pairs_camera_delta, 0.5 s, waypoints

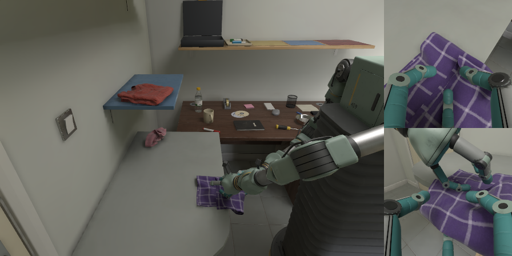R 229 280 1028, -81 46 -38, -39 6 92, 66, tips 0 -41 147, 35 21 147, -36 21 147. L 125 264 1026, -42 27 86, 52 -71 48, 44, tips 0 30 146, 26 -15 147, -26 -15 147. Base. Camera 1543, -2 -88 -48

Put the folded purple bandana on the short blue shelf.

R: position x=-1 y=-4 z=-2 grip=+1 thumb thumb_x=+0 thumb_y=+0 thumb_z=+0 index index_x=+0 index_y=+0 index_z=+0 middle middle_x=+0 middle_y=+0 middle_z=+0 | L: position x=+1 y=+2 z=+1 rotation rx=+0.2 ry=+0.0 rz=+0.2 grip=+5 thumb thumb_x=+0 thumb_y=+0 thumb_z=+0 index index_x=+0 index_y=+0 index_z=+0 middle middle_x=-5 middle_y=-5 middle_z=+1 | base forward=+0 left=+0 turn_left=+0.0
